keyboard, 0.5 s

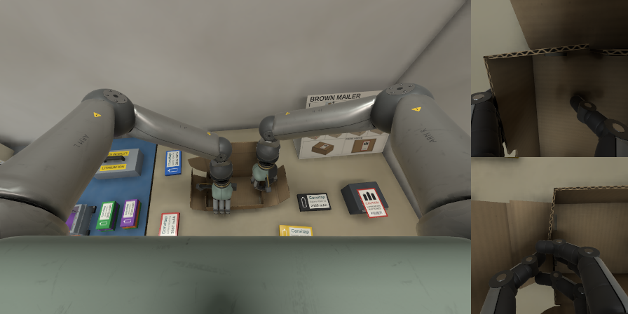R 114 747 300, 4 99 -13, -99 3 -11, 10, tips 0 -14 145, 23 -8 133, 0 14 146, -23 -14 130. L -50 787 241, -2 98 -19, 4 19 98, 60, tips 0 39 143, 23 -41 147, 0 -39 147, -23 -38 147. Base. Head 0 60. Camera 814, 0 87 50, 100 0 0

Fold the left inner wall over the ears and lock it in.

R> a5 f5 s1 i7 e2 j1 z5 index 0 3 3 middle 0 3 1 ring 0 6 2
